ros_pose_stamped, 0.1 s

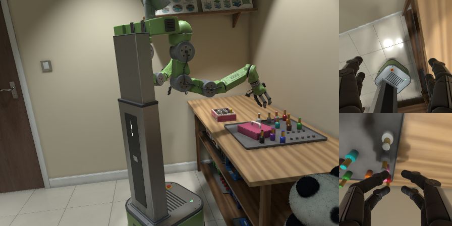R 608 -379 127, 41 -17 -89, 40 92 1, 23, tips 18 -20 146, 18 19 147, -18 19 146, -18 -20 146. L 474 342 147, 0 0 -100, 62 -79 0, 126, tips 18 74 147, 18 -74 147, -18 -74 147, -18 74 147. Base. Camera -867 -1296 581, 58 77 -27, 78 -62 -8
right_pose: {position: {x: 0.6077, y: -0.3785, z: 0.1267}, orientation: {x: 0.200, y: 0.952, z: -0.044, w: 0.225}}
right_gripper: {position: 0.0231}
right_thumb: {thumb_x: 0.0184, thumb_y: -0.0197, thumb_z: 0.1465}
right_index: {index_x: 0.0184, index_y: 0.0194, index_z: 0.1467}
right_middle: {middle_x: -0.0184, middle_y: 0.0195, middle_z: 0.1463}
right_ring: {ring_x: -0.0184, ring_y: -0.0195, ring_z: 0.1463}
left_pose: {position: {x: 0.4737, y: 0.3419, z: 0.1467}, orientation: {x: 0.945, y: 0.328, z: 0.001, w: 0.000}}
left_gripper: {position: 0.1261}
left_thumb: {thumb_x: 0.0184, thumb_y: 0.0740, thumb_z: 0.1466}
left_index: {index_x: 0.0184, index_y: -0.0741, index_z: 0.1465}
left_middle: {middle_x: -0.0184, middle_y: -0.0741, middle_z: 0.1465}
left_ring: {ring_x: -0.0184, ring_y: 0.0741, ring_z: 0.1465}
base: {forward: 0.0000, left: 0.0000, turn_left: 0.000}

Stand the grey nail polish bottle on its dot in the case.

right_pose: {position: {x: 0.6175, y: -0.4097, z: 0.1268}, orientation: {x: 0.208, y: 0.949, z: -0.049, w: 0.233}}
right_thumb: {thumb_x: 0.0184, thumb_y: -0.0198, thumb_z: 0.1464}
right_index: {index_x: 0.0184, index_y: 0.0195, index_z: 0.1466}
right_middle: {middle_x: -0.0184, middle_y: 0.0188, middle_z: 0.1463}
right_ring: {ring_x: -0.0184, ring_y: -0.0197, ring_z: 0.1463}
left_pose: {position: {x: 0.4737, y: 0.3419, z: 0.1466}, orientation: {x: 0.945, y: 0.328, z: 0.001, w: 0.000}}
base: {forward: -0.0001, left: -0.0002, turn_left: 0.000}
